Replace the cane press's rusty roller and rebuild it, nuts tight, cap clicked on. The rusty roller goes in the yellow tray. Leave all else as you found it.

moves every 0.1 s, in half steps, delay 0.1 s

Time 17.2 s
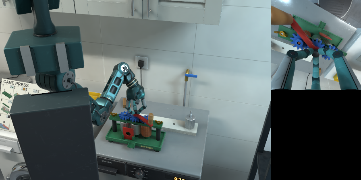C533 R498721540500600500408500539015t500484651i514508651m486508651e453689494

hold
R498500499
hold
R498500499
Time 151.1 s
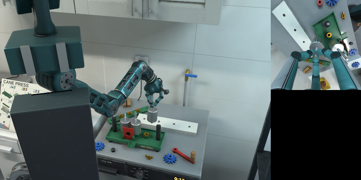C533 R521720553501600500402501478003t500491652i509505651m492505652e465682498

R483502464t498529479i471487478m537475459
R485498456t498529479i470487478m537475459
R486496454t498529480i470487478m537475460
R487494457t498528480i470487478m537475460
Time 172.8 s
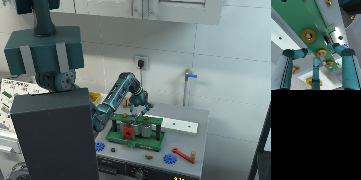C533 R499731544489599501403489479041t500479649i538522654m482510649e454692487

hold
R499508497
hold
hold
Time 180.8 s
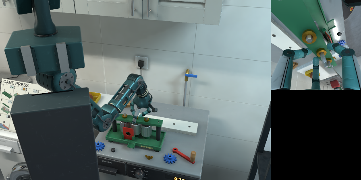C533 R499732544473596507406475477041t500479649i538522654m482510649e458691487

R496482500
R496484498
hold
hold
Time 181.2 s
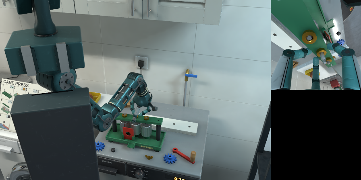C533 R499730544473596507406475477041t500479649i538522654m482510649e459691487

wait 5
R498496499502500508500
R499498497507500513500
R499504497505500512500
R501510498
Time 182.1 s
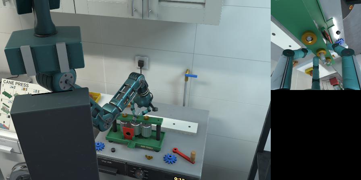C533 R499730544469595509407472476037t500477650i537521654m488507646e460691487

R500508500i474485490m500500501
R500508500
hold
hold
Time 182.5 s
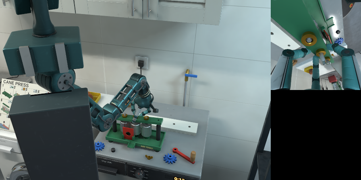C533 R499731544467594510408470476035t500477650i537521653m490506645e460691486

hold
Ri474484491m501500499
hold
Ri474483491
Ri474483491
Ri474483491
R500506500i474483491
R500500500i474483491
R500496500i474483491
R499494502i475483491
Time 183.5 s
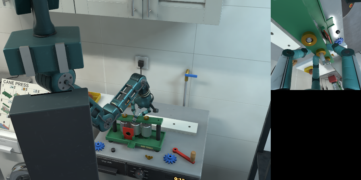C533 R499731544467594509408470476035t500477650i537521653m491505645e461691486

R497492501t500509496i475483491
Ri475483491
R499492502t500510495i476483491
Rt500511495i476483491
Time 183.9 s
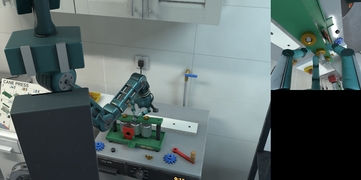C533 R499730544467594509408470476035t500476650i536521653m491505645e460691486

Ri476482491
Ri476482491
Ri477482491
Ri477482491
R499494502i477481492
Ri477481492
Ri477481492
R499494502500500500500i477481491
R497496501503500504500i477481491
R496498503503498506500i478481491
R495504502503500506500i478480491
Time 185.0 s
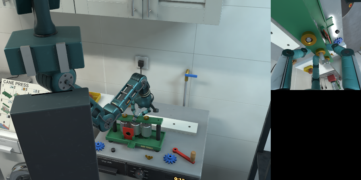C533 R498730544465593510409468474035t500476650i536521653m491505645e461691486

R495510502t499511495i479481492m499500501
R495510502t499511495i479480492m499500500
Rt499510496i478480492m499499500
Rt499509496i478480492
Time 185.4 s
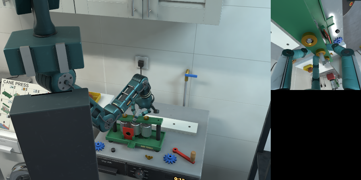C533 R499731544464593511409468473035t500477649i536521653m490506645e461690486

Rt499509496i478479492
Rt499509496i478479492
Rt499509496i478479492
Rt499509496i478479492
Rt499510496i479479492
Rt499510496i479479492
Rt499510496i479478491
R495510502t499507497i483484494
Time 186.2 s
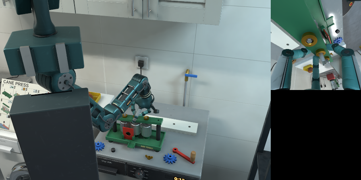C533 R499731544464593511409468473035t500477649i536521653m490506645e461690486

R496508500t500502499i494494499
R496506500t500499500i500500501
R497504501t500498500i501500500m499501500
R498502499t500498501i501500500m498501501
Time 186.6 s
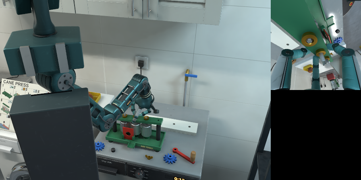C533 R498731544464593511409467474037t500476649i538522654m490506645e461690486

R499498497t500497500i501500499m497502500
R499496497t500492501i503502499m491505502
R501496498t500482502i508505499m479512505
Rt500478502i509505499m475514506
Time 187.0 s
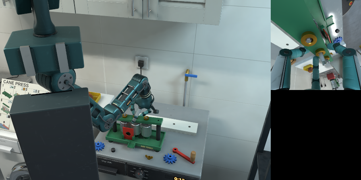C533 R498731544463592511409467474047t500470650i540523653m485509646e461691486

R500498500499500497500t500486502i505503500m479512505
R499500502497500494500i501500500
R497500501496500486500i497498500m494503501
R497500501495500479500i496498500
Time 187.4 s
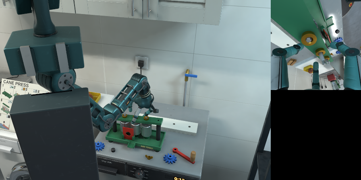C533 R498730544466594510408469475081t500453652i547527653m462522652e461691486

R496500500493502476500i496497500m498501500
R496500500491502475500i496498500
R496500500491500475500
R497500501493500476500
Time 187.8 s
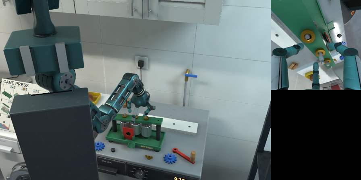C533 R498731544482598505404484477079t500453652i542524653m460523652e456692486

R497502501494502474500
R496502500493502476500
R496502500494500478500
R497500501493500483500
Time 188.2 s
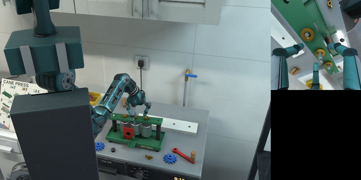C533 R498731544500600500403500478078t500453652i541524653m459523652e451694485

R500502500495500488500
hold
R500502500499500497500
hold
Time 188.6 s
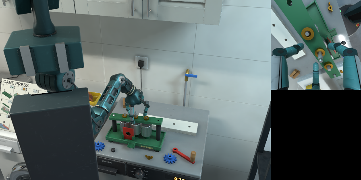C533 R498731544507600498403506478078t500453652i541524653m459523652e448695485

hold
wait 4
R502500501
hold
hold
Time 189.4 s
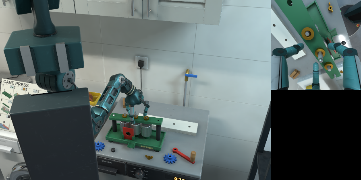C533 R498731544508600498403507478078t500453652i541524653m459523652e448695485

hold
R501502498t500505500i495497500m505497500
R501502498499500497500t500511500i490494500m510494500
Rt500512500i490494500m510494500
Rt500512500i497498500m510494500
Rt500512500i501501499m510494500
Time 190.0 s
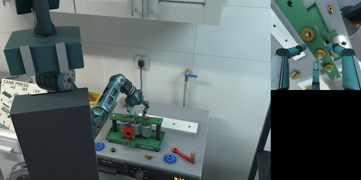C533 R499731543509600497403508478062t500462652i536521653m467519652e448695485

Rt500502500i496498499m502499500
Rt500506498i487492497m508495497
Rt500504500i495497500m503498500
Rt500504500i501500500
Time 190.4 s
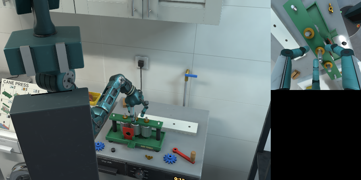C533 R499731544509600497403508478048t500470652i531518652m474515652e448695485

Rt500502501m503498501
Rt500502499i493496498m505497498
Rt500510496i484491495m513492494
Rt500511495i481489494m515491492
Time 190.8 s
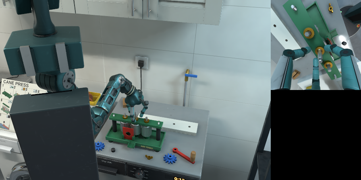C533 R499731544509600497403508478042t500476652i531518652m477514653e448695485

Rt500509496i480489493m516491492
Rt500505498i479488492m517490491
Rt500503499i478487492m518490491
Ri477487491m519489490
Rt500502500i476486491m520489490
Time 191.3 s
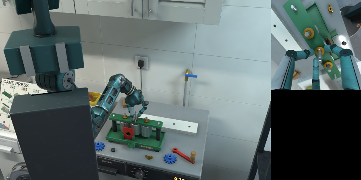C533 R499731544509600497403508478033t500488647i531518653m477513652e448695485

Rt500502499i476486490
Rt500499500i478487491m517490491
R500500500t500488503i487493495m506496496
R500498500t500477506i498499499m494503500
Rt500476505i502501499m490506500
R500496500t500484503i503501500m488507501
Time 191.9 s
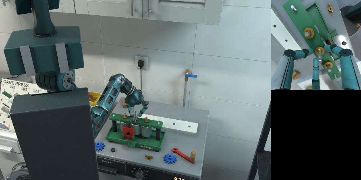C533 R499731544509600497403508478040t500478650i531518652m477514652e448695485

R500496500m492505501
R498490499m497502500
R500478500
R500470500
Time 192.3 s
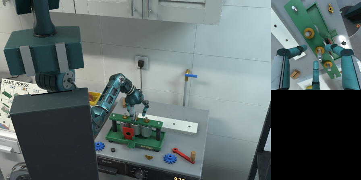C533 R498730543509600497403508478061t500462652i533519652m466520653e448695485

R500468500m501500500
R500476500
hold
R500496500
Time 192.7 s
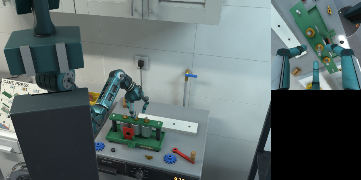C533 R498724543509600498403508478060t500462653i533519652m467519652e449694487

hold
hold
R492488482t500502500i498499500m502499500
R485480460501500503500t500506498i492495498m508496498
R487482432t500502500i497499500m502499500
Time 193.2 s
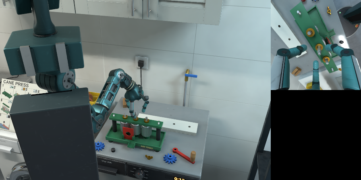C533 R498722541509600497403508478058t500463652i533519652m468519652e448695485

R499492410501502503500t500499500i501500500m499500500
R521498400501502503500m497502501
R545502401500500504500
R561508408500500504500
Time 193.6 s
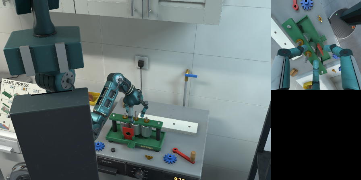C533 R499721524507600499403506478056t500464652i531518652m469518652e447699473

R567520416500500504500
R556546430500500504500
R544572444501500503500
R526594464501500503500
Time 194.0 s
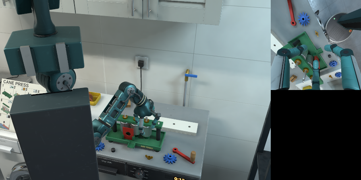C533 R511727508503600499402502478057t500463652i532518652m468518652e447701465

R515606481501500503500
R506610494
R501606498502500501500
R499584502
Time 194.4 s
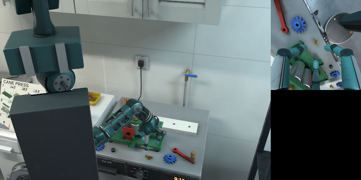C533 R514748504500600499402500478057t500463652i532518652m468518652e444702462

R499554502
R499524502
R498508499
hold
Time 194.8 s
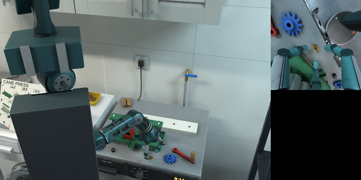C533 R514758504500600500402500478057t500463652i532518652m468518652e443702461

hold
hold
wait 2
R501518503500484500500t500505500i496498500m505497500
R501538503500470500500t500510500i491495500m509495500
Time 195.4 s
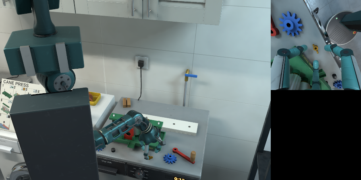C533 R514759504500600500403501475056t500464652i532518652m469518652e443702461

R502544501500476500500t500511500i490494500m510494500
R500536500500490500500t500511500i490494500m510494500
R499520502t500511500i490494500m510494500
Rt500511500i490494500m510494500
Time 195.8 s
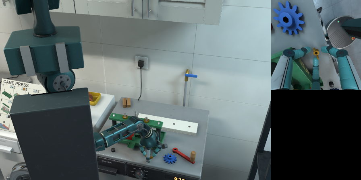C533 R514766504500600500407500464032t500476652i521512652m479512653e443702461

Rt500511500i490494500m510494500
Rt500502499i497498498m504498498
Rt500504497i493496495m507496495
R501504498t500508494i487492491m513493491
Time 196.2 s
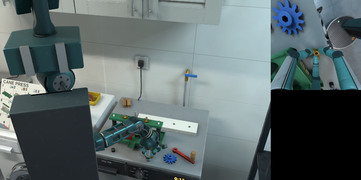C533 R514766504500600500407500464016t500485652i515509653m486508653e443702461

Rt500510494i485491491m514492491
Rt500509496m513493493
hold
R499498502
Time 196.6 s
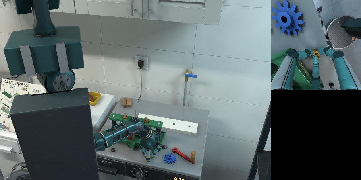C533 R514767504500600500407500464013t500486651i514508651m488507651e443702461

R499496502
R499486502
R500470500
R500444500500502500500
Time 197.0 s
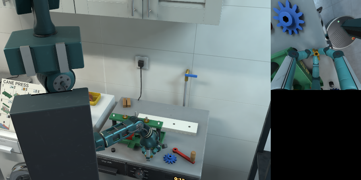C533 R514765504500600500407500464013t500486651i514508651m488507651e443702461

R502422501500504500500
R504408509500506500500
R509402516500508500500
R513404530499508502500
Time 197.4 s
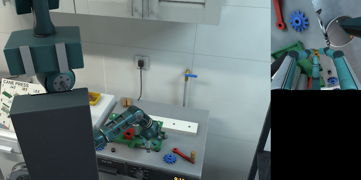C533 R515749505501600500406501467013t500486651i514508651m488507651e444702461

R523410542499508502500
R529422559499510502500
R535436569500510500500
R538448580500508500500
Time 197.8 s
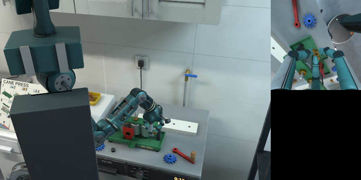C533 R520730517500600500403501474013t500486651i514508651m488507651e456697473

R539460578500506500500
R533478566500504500500
R523494546500504500500
R513500523m513494493
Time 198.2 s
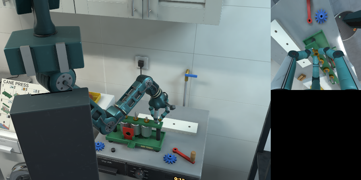C533 R527725529500600500403500477013t500486651i514508651m488507651e464691482

Rm513494493
Rm513494493
Rm513494493
Rm513494493
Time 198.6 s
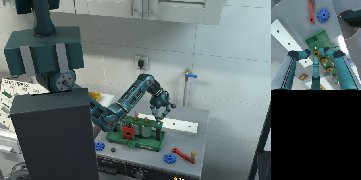C533 R528725531500600500402500478013t500486651i514508651m488507651e465689484

Ri486491492m513494493
Ri486491492m513494493
Ri486491492m513495493
Ri486491492m513495493
Ri486491492m513495493
Ri486491492m513495493
R499508502i486491492m513495493
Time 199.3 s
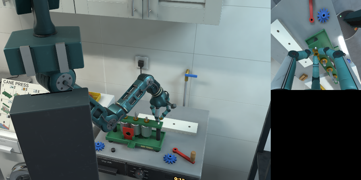C533 R528725531500600500402500478013t500486651i514508651m488507651e465690484

R499516502i486491492m513495493
R499520502i486491492m513495493
R501518503i486491492m513495493
R500516500i486491492m513495493
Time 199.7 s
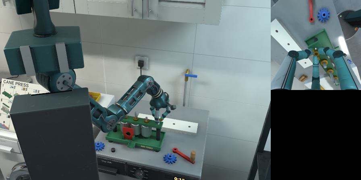C533 R528728531500600500402500478013t500486651i514508651m488507651e465690484

R500514500i486491492m513495494
R500510500i486491492m513495494
Ri486491492m513495494
Ri486491492m513495493
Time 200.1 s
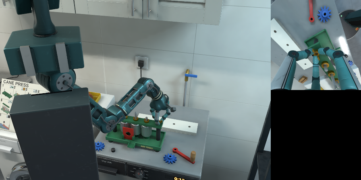C533 R528730531500600500402500478013t500486651i514508651m488507651e464690484

Ri486491492m513495493
Rt500506497i489493494m510496495
R498500499500502500500t500502499i496498498m503499498
R498500499500504500500t500499500i501500500m499500500
R498502499500506500500t500499500i501501500m499501500
R498502499500506500500t500498500i501501500m498501500
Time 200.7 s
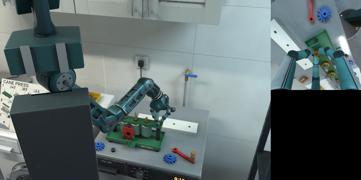C533 R528730532500600500402500480015t500485651i515509651m487508651e464690484

R501500498500506500500t500498500i502501500m498501500
R503500499500506500500t500494500i505503500m494504500
R503498506500502500500t500485501i510506501m488507501
R504496514t500477501i515508501m484509501
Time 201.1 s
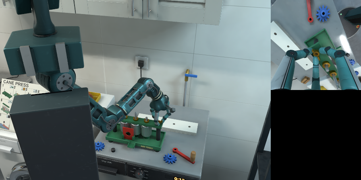C533 R528731531500600500401500484024t500481651i518511651m483510651e464690484

R506494519500496500500t500479501i517510501m483510501
R506496519500496500500t500483500i517510500m483510500
R506496522500494500500t500485500i517510500m483510500
R506496522t500489500i511507500
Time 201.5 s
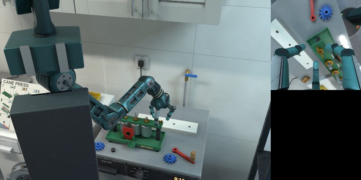C533 R529730535500600500402500482070t500456652i537521653m464521652e466688486

R506496519500496500500
R504496518500496500500
R494498519
R487498520
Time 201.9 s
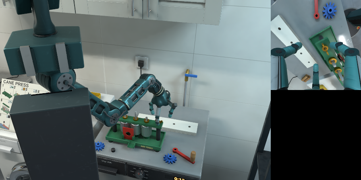C533 R530729540500600500402500478089t500447652i546526653m454526652e467686490

R483500518
R486500517
R490500518
R498498520
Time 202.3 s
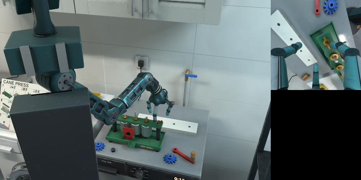C533 R527729543500600500402500478090t500447652i547527653m454526652e466685492

R505498521
R509500521
R514500517i496498500
R518500512i495497500
